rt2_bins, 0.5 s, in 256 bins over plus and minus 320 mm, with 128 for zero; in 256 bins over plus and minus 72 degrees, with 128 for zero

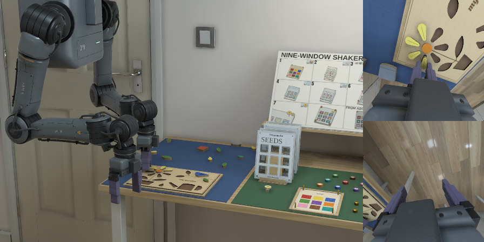R 300 -280 64, 0 0 -100, -34 -94 0, 94. L 260 61 33, 0 0 -100, 9 -100 0, 15. Base. Camera 835 -1777 720, -23 94 -26, 97 23 0

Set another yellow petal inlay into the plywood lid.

0 128 128 128 128 128 128 0 128 128 125 128 128 128 255 128 128 128
